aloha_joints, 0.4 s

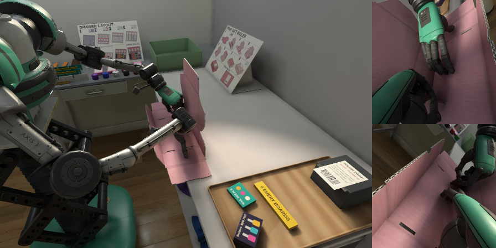R joints 42 31 -47 81 76 -65 -67, 504 -86 776, 13 2 -99, 0 100 2, 96, tips 16 -37 105, 21 130 108, 2 131 108, -13 131 104, -31 125 84. L joints 45 39 -58 99 48 -49 -12, 519 72 813, 22 6 -97, -53 85 -7, 0, tips 17 -38 105, 19 -51 109, 7 -45 63, -10 -42 56, -22 -42 51. Torso joints 269. Base. Camera 364 -720 1346, 20 78 -59, 96 -27 -3
[0.778, 0.688, -1.010, 1.733, 0.844, -0.848, -0.204, 0.00, 0.017, -0.038, 0.105, 0.019, -0.051, 0.109, 0.007, -0.045, 0.063, -0.010, -0.042, 0.056, -0.022, -0.042, 0.051, 0.731, 0.543, -0.818, 1.421, 1.335, -1.136, -1.161, 1.00, 0.016, -0.037, 0.105, 0.021, 0.130, 0.108, 0.002, 0.131, 0.108, -0.013, 0.131, 0.104, -0.031, 0.125, 0.084, 0.269, 0.000, 0.000, 0.000]

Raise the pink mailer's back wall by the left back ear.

[0.768, 0.667, -1.024, 1.678, 0.843, -0.819, -0.229, 0.00, 0.020, -0.054, 0.097, 0.023, -0.034, 0.095, 0.007, -0.045, 0.063, -0.011, -0.042, 0.056, -0.021, -0.041, 0.051, 0.737, 0.524, -0.844, 1.376, 1.298, -1.137, -1.151, 1.00, 0.019, -0.030, 0.110, 0.023, 0.129, 0.108, 0.005, 0.111, 0.116, -0.012, 0.130, 0.104, -0.031, 0.125, 0.083, 0.267, 0.000, 0.000, 0.000]
